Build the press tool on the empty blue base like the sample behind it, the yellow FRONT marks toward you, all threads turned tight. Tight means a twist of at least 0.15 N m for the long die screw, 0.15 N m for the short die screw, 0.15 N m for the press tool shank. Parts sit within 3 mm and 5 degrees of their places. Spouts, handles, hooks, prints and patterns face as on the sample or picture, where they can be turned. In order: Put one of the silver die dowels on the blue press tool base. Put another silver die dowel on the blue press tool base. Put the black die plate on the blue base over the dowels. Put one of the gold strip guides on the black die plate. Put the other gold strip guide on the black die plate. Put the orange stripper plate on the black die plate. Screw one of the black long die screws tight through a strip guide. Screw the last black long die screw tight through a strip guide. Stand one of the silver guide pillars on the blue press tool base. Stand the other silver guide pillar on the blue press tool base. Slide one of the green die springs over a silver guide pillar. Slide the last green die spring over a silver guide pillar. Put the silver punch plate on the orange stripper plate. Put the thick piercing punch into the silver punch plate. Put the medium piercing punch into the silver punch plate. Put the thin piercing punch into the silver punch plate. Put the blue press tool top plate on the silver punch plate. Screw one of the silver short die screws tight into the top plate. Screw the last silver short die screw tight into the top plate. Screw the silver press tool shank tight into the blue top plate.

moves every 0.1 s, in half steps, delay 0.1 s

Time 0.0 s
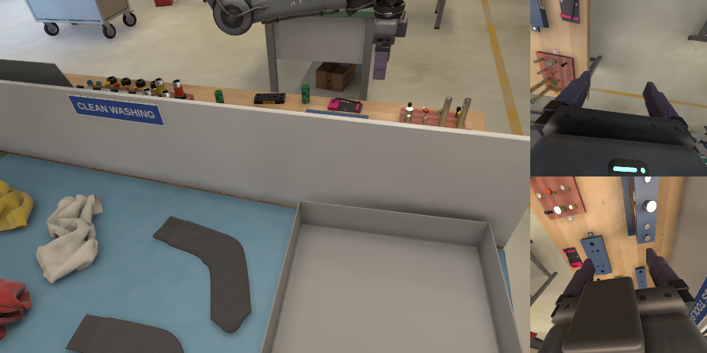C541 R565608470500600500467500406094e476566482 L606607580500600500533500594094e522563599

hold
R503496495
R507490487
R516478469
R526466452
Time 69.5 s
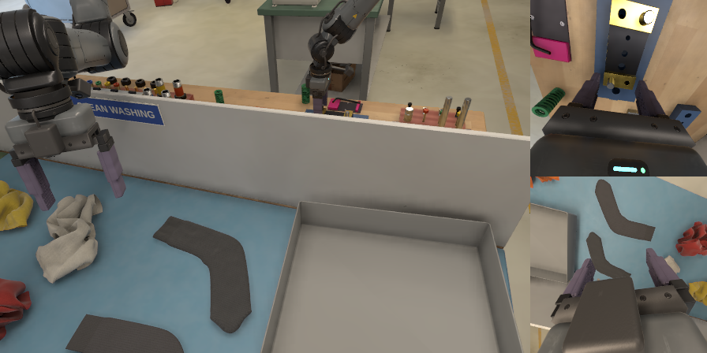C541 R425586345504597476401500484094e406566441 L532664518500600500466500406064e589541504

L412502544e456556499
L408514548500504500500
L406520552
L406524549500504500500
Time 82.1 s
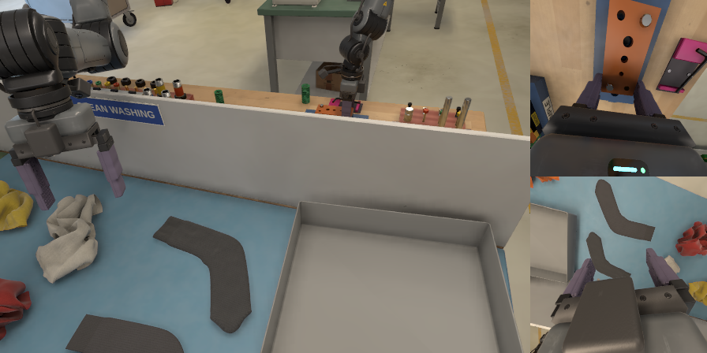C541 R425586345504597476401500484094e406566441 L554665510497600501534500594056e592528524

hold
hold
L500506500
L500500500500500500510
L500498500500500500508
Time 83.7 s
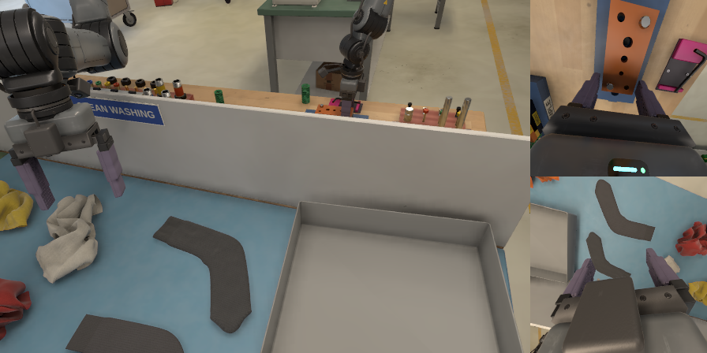C541 R425586345504597476401500484094e406566441 L554663510496600501534500594064e593527524

L539464507500510500461
L566478512500518500500
L585496517498524501500
L596504518499528498500
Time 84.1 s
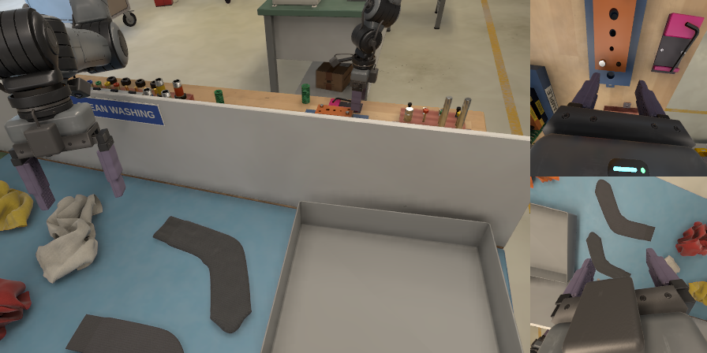C541 R425586345504597476401500484094e406566441 L565657512496600501543500590064e597519522

L602506519498528497500
L602508516496528495500
L603510518498528494500
L595510517500526497500
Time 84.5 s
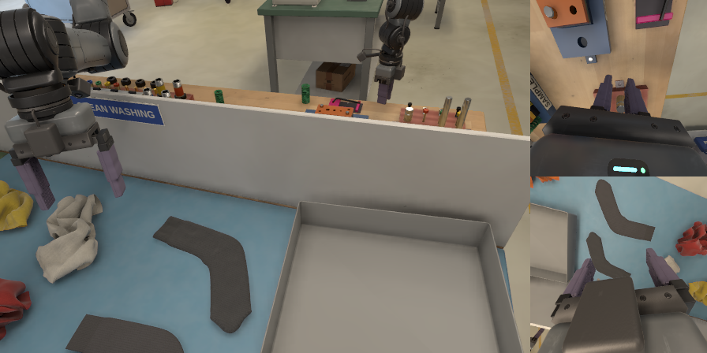C541 R425586345504597476401500484094e406566441 L587659516499600500562501579025e599514520

L585510514500524500500
L568510512500520500500
L549510510500514500500
L532508505500508497500
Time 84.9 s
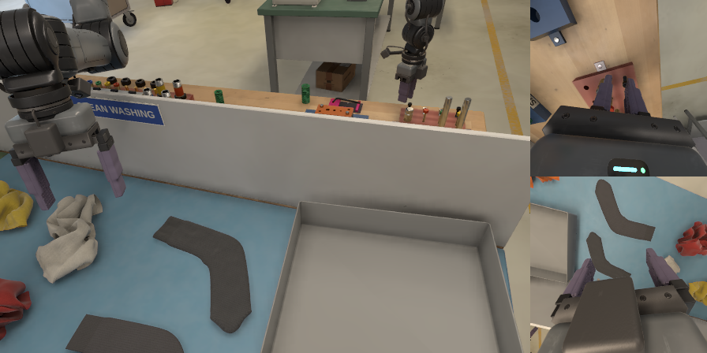C541 R425586345504597476401500484094e406566441 L604661519499600500574501567025e598515520

L521506504500504497500
L511506501500502500500
hold
L502502499
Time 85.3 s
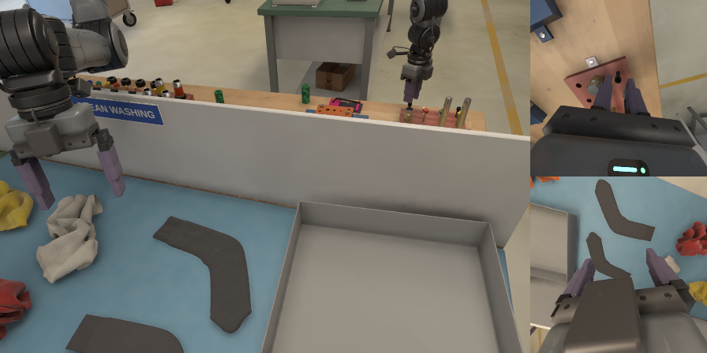C541 R425586345504597476401500484094e406566441 L608662519500600500576500565025e598517521

L500502500
hold
hold
L499508498
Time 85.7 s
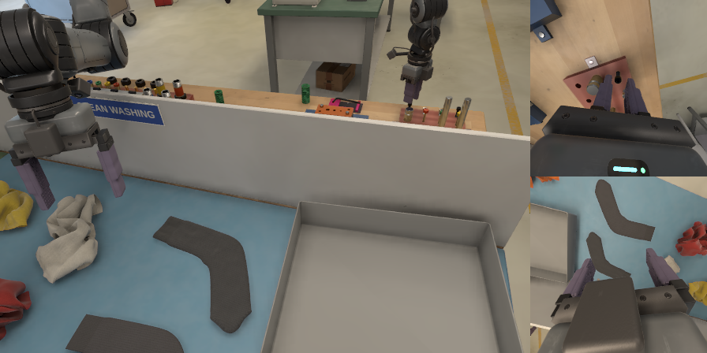C541 R425586345504597476401500484094e406566441 L608663519500600500576500565025e597518521

L499516498
L499518498
L500516500
L498510501
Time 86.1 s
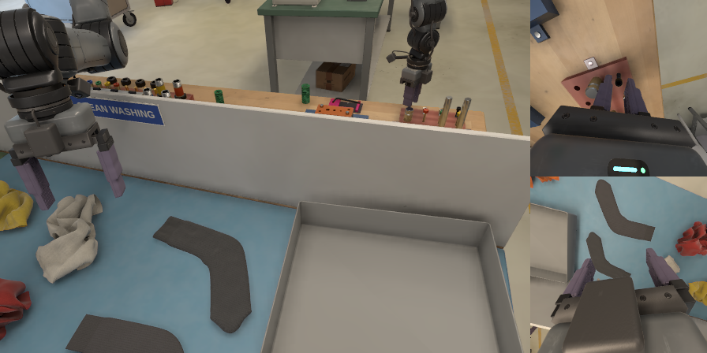C541 R425586345504597476401500484094e406566441 L608666519500600500576500565025e596521521

L501506502
hold
hold
L499500498500502500475
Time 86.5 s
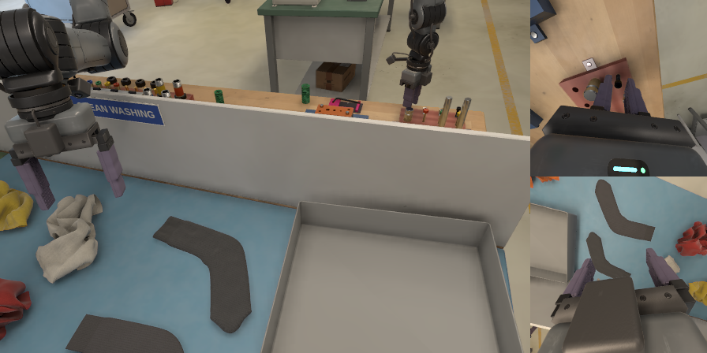C541 R425586345504597476401500484094e406566441 L608667519500600500576500565025e596522522

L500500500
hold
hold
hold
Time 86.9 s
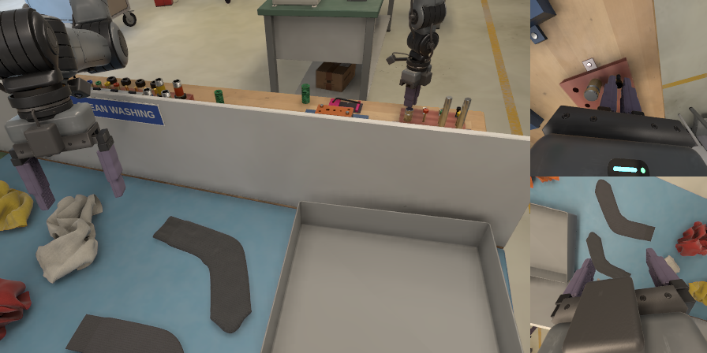C541 R425586345504597476401500484094e406566441 L608667519500600500577500564012e596522522

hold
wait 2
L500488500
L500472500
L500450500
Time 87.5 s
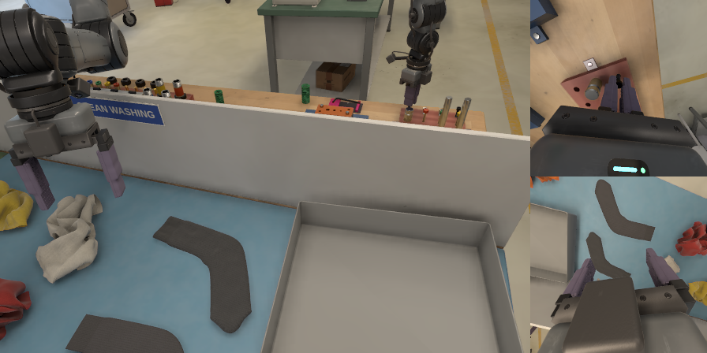C541 R425586345504597476401500484094e406566441 L608665519500600500577500564011e596521521

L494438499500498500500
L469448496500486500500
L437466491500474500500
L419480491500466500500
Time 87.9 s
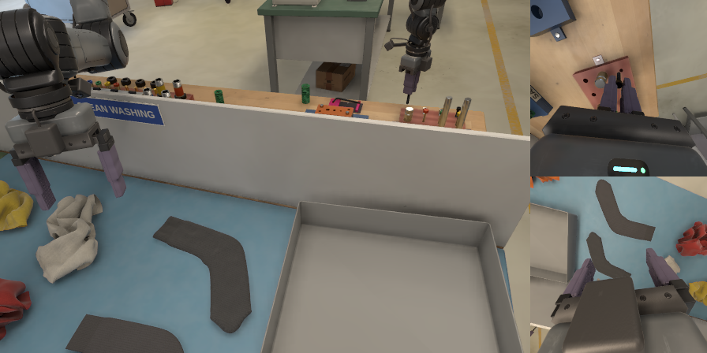C541 R425586345504597476401500484094e406566441 L603654519500600500572500570012e600509519

L419486491500464497500
L417490492502464499500
L416492490500464500500
L414492489498464501500
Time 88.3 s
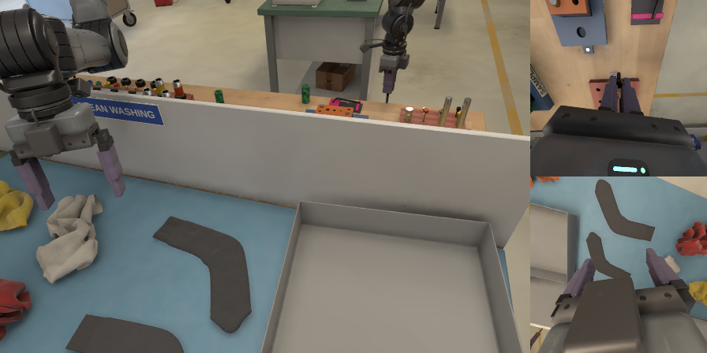C541 R425586345504597476401500484094e406566441 L585651517501600501550498587011e601506518

L416492490498464501500
L417492492500464500500
L421494491500466500500
L433498492500472500500
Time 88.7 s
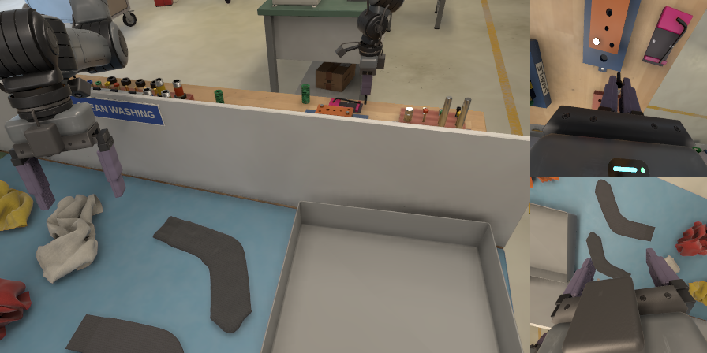C541 R425586345504597476401500484094e406566441 L567649514501600501524499597011e600509520

L449500494500480500500
L465502495500486500500
L479504496500490500500
L489504499
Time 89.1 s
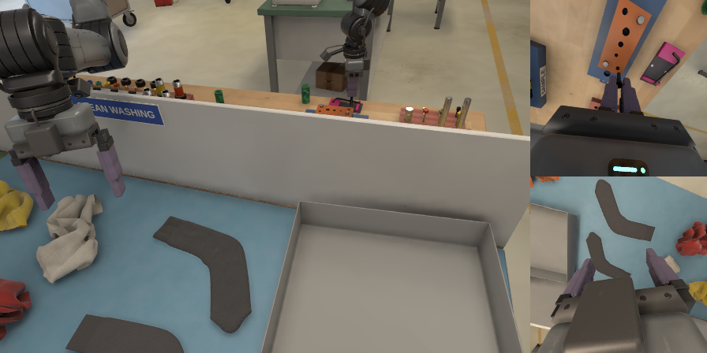C541 R425586345504597476401500484094e406566441 L556649513501600501510499599011e598514522

L496502501e501504494
hold
hold
L500500500500500500500
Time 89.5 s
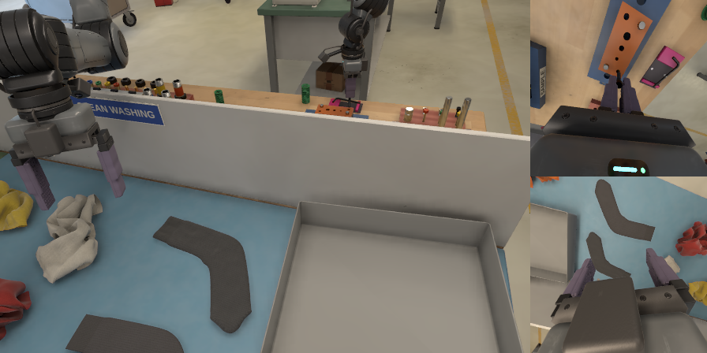C541 R425586345504597476401500484094e406566441 L555649513501600501509499600011e598515522

hold
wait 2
L500506500
L500510500
L500512500
